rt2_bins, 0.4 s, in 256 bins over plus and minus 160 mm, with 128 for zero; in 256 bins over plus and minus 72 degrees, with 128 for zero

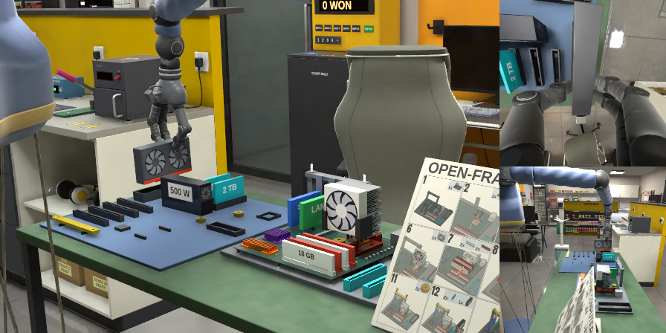R 919 -19 151, 5 9 -100, 43 90 10, 29, tips 0 -27 176, 15 25 178, -15 24 178. Base. Camera -961 -948 577, 91 34 -24, 34 -94 -4

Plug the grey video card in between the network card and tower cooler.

0 127 127 128 128 128 128 231 128 128 128 128 128 128 128 128 128 128 128 128
